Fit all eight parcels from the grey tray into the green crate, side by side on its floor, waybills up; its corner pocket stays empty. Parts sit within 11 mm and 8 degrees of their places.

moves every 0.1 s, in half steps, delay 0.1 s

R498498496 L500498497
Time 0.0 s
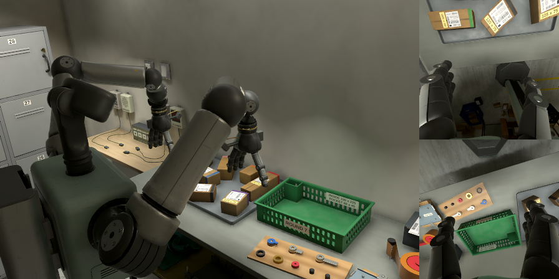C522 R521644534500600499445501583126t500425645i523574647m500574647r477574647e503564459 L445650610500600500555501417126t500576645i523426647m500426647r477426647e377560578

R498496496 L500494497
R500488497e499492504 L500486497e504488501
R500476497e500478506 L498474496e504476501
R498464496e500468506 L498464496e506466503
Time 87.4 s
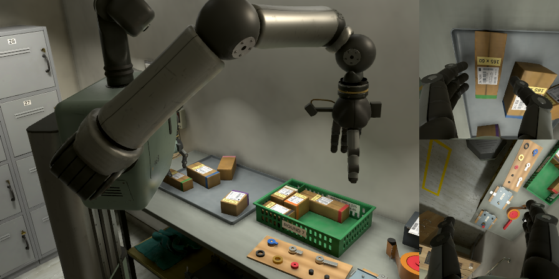C522 R570597451499600499518501598126t500425645i523574647m500574647r477574647e505517410 L448696657500600500575500566076t500548645i523454647m500454647r477454647e418577607

L499530497t500498500i500505500m500505500r500505500
L498518499t500498500i500505500m500505500r500505500
Lt500497500i500505500m500505500r500505500
L497500497t500496500i500505500m500505500r500505500
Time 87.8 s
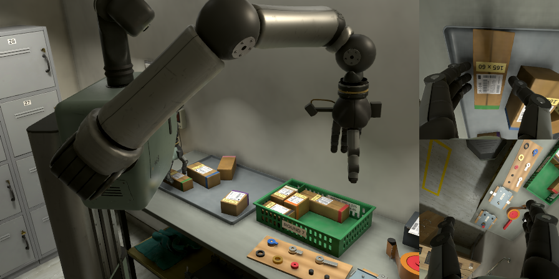C522 R570597451499600499519501598126t500425645i523574647m500574647r477574647e505517410 L447703657501600500575500566068t500546645i523460647m500460647r477459647e420581607

Lt500496500i500505500m500505500r500505500
Lt500495500i500505500m500505500r500505500
L498498499t500495500i500505500m500505500r500505500
Lt500495500i500505500m500505500r500505500
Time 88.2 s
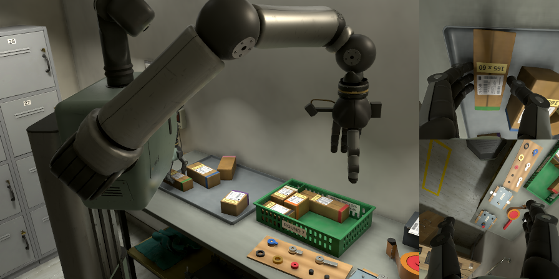C522 R570597451499600499519501598126t500425645i523574647m500574647r477574647e505517409 L447703657501600500575500566059t500542645i523465647m500465647r477465647e420581607

Lt500500499i500505500m500501500r500505500
Lt500497499i500501499m500501499r500501499
Lt500491499i500503499m500504499r500503499
Lt500485498i500505499m500506499r500504499
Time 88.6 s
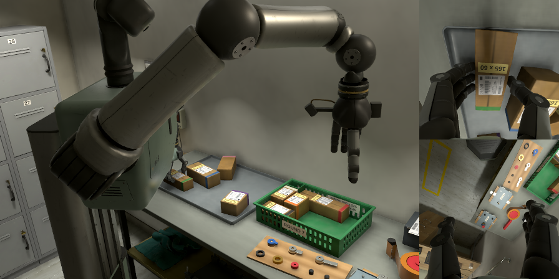C522 R570597451499600499519501598126t500425645i523574647m500574647r477574647e505517410 L447703657500600500575500566056t500541645i523468647m500467647r477468647e420581607

Lt500485498i500506499m500507499r500506499
Lt500486498i500507499m500508499r500507499
Li500508499r500508499
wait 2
L501480496e494496498
L507460492502502501500
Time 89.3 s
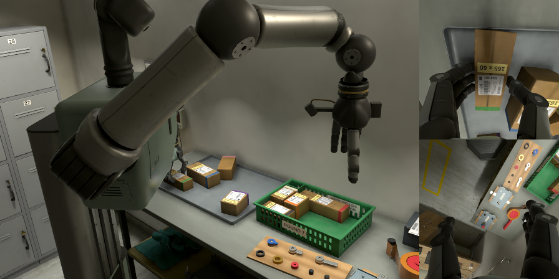C522 R570597451499600499519501598126t500425645i523574647m500574647r477574647e505517410 L447703657500600500575500566052t500538645i523468647m500468647r477468647e420581607

L525438477502508501500
L546424459500516500500
L568424445500524500500e492452497
L581438433498528499500e502466501
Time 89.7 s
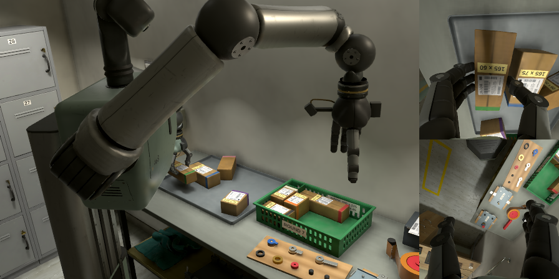C522 R570597451499600499518501598126t500425645i523574647m500574647r477574647e505517410 L455690651500600501580500560052t500538645i523468647m500468647r477468647e416573606

L588452429498530499500e516478508
L591460428500532500500e527484514
L594466427500532500500e536490519
L594470425498532499500e549498524
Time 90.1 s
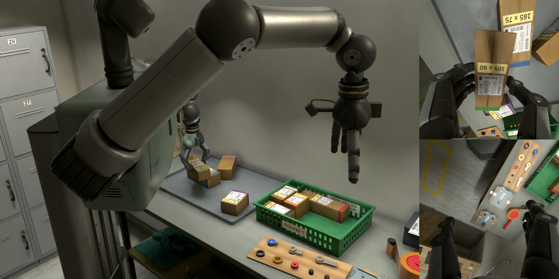C522 R570597451499600499519501598126t500425645i523574647m500574647r477574647e505517410 L475680636500600501592500539052t500538645i523468647m500468647r477468647e419567607

L594476425498532499500e558502527
L595478423500532500500e562506528
L594482425501532498500e571510527
L594486425498532499500e582516527
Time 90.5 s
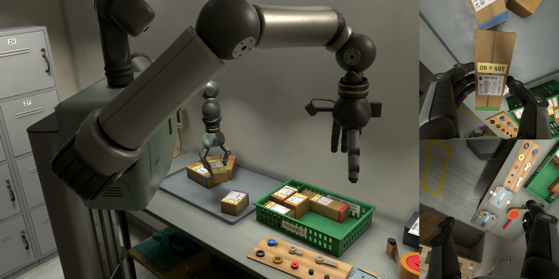C522 R570597451499600499519501598126t500425645i523574647m500574647r477574647e505517410 L496675620500600501599500516052t500538645i523468647m500468647r477468647e430567612

L594488425500532500500
L596488426500532500500
L597490424498532499500
L595492423498532499500
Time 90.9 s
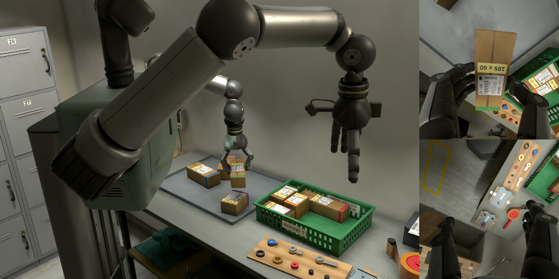C522 R570597451499600499518501598126t500425645i523574647m500574647r477574647e505517410 L518673604500600500600500492052t500538645i523468647m500468647r477468647e450570617

L595496423501534498500
L595498423501534498500
L595500423500532500500
L594502425500532500500
